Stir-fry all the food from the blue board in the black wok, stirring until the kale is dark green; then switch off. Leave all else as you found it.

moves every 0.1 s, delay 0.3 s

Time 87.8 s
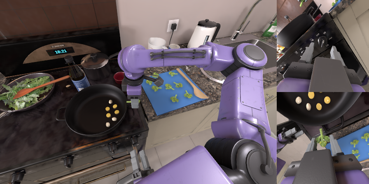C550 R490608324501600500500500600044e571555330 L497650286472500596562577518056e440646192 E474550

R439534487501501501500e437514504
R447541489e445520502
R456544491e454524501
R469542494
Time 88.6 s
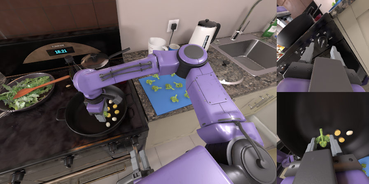C550 R457626316501600500501500600044e538562333 L497650286472500596562577518056e440646192 E474550

hold
hold
hold
R502490501
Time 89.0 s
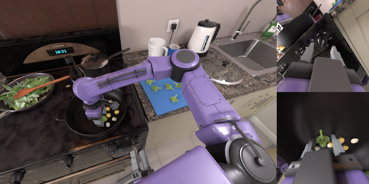C550 R455631316500600500501500600055e537564333 L497650286472500596562577518056e440646192 E474550

R506479504
R514466511e518484500
R524458518500500500506e529480500
R536456527e542483501
R546458533e551485500
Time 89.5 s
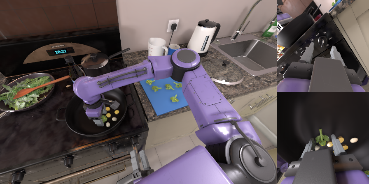C550 R456628317500600500501500600055e539561333 L497650286472500596562577518056e440646192 E474550

R554465539e557490498
R559471542e560496496
R562479545e561500493
R563485546e559505491
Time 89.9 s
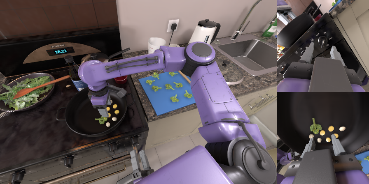C550 R466615325500600500501500600055e552557333 L497650286472500596562577518056e440646192 E474550

R564492547e556509489
R564498547e553513487
R565504547e551516485
R564510547501501499500e546517484
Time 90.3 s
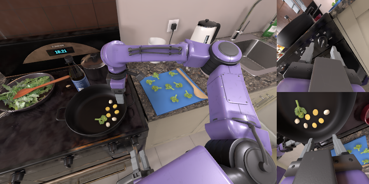C550 R484608338499600500501500600061e570557331 L497650286472500596562577518056e440646192 E474550

R563516546e541519484
R561523544e536519484
R555529539e531519485
R547532534e525518487
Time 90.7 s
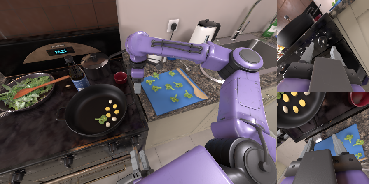C550 R502609352499600500501500600061e584562326 L497650286472500596562577518056e440646192 E474550

R536532526e517516491
R526528519
R515520511
R508511505
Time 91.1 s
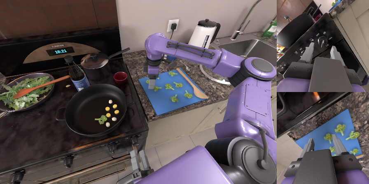C550 R518617363500600500502500600061e592568322 L497650286472500596562577518056e440646192 E474550

hold
R501501500
hold
hold
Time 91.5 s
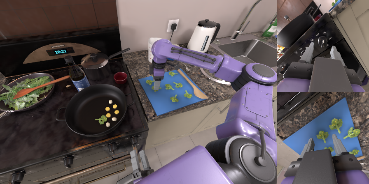C550 R524623367500600500502500600061e594570321 L497650286472500596562577518056e440646192 E474550

R500509499500501500500
R501518499500502500500
R501524498
R501523499500502500500
R500516500
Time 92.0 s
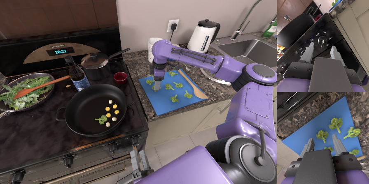C550 R524624367500600500502500600061e594570321 L497650286472500596562577518056e440646192 E474550

R500509500
hold
R500501500500500500497
R500500500500500500496
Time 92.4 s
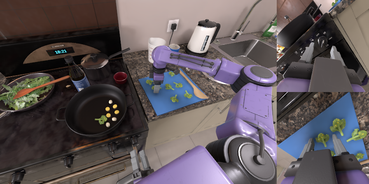C550 R524631367500600500504500600061e594572321 L497650286472500596562577518056e440646192 E474550

R500500500500500500497
hold
R500500500500500500497
hold
